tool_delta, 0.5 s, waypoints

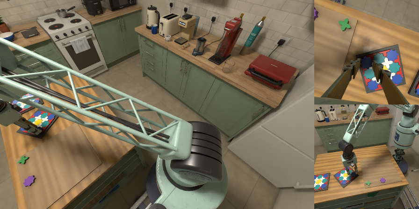R -812 761 350, 0 100 0, -81 0 59, 51. Base. Camera 821, 0 81 58, 100 0 0

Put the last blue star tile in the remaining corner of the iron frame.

R499500506501502500489 B500500500
